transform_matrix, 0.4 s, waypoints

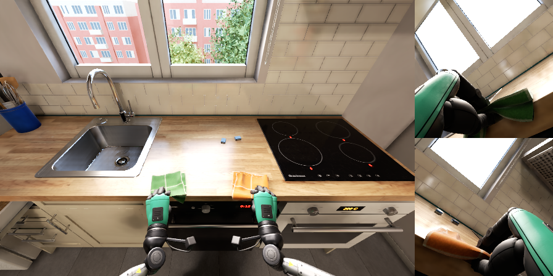R 432 -182 178, 82 -4 -58, 57 -4 82, 3, tips 14 26 125, 20 43 123, 4 44 124, -13 47 122, -27 49 109. L 424 158 175, 81 10 -58, -57 -6 -82, 0, tips 15 -36 126, 21 -50 126, 3 -50 126, -12 -48 122, -28 -49 110. Base. Head 0 39. Camera 85 0 733, 78 0 -63, 0 -100 0
right matrix: 0.054 0.574 0.817 0.432 0.998 -0.040 -0.038 -0.182 0.011 0.818 -0.576 0.178; gripper: 0.003; thumb: 0.014 0.026 0.125; index: 0.020 0.043 0.123; middle: 0.004 0.044 0.124; ring: -0.013 0.047 0.122; little: -0.027 0.049 0.109
left matrix: 0.122 -0.571 0.812 0.424 -0.993 -0.064 0.104 0.158 -0.007 -0.818 -0.575 0.175; gripper: 0.000; thumb: 0.015 -0.036 0.126; index: 0.021 -0.050 0.126; middle: 0.003 -0.050 0.126; ring: -0.012 -0.048 0.122; little: -0.028 -0.049 0.110
base: 0.000 0.000 0.000
head: 0.001 0.680

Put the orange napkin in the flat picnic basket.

right matrix: 0.058 0.563 0.824 0.438 0.998 -0.042 -0.041 -0.183 0.011 0.825 -0.565 0.179; gripper: 0.000; thumb: 0.016 0.036 0.123; index: 0.020 0.044 0.123; middle: 0.005 0.043 0.124
left matrix: 0.122 -0.573 0.810 0.427 -0.993 -0.065 0.103 0.158 -0.007 -0.817 -0.577 0.173; thumb: 0.018 -0.065 0.114; index: 0.019 -0.035 0.119; middle: 0.004 -0.042 0.122; little: -0.028 -0.049 0.109
head: 0.003 0.681
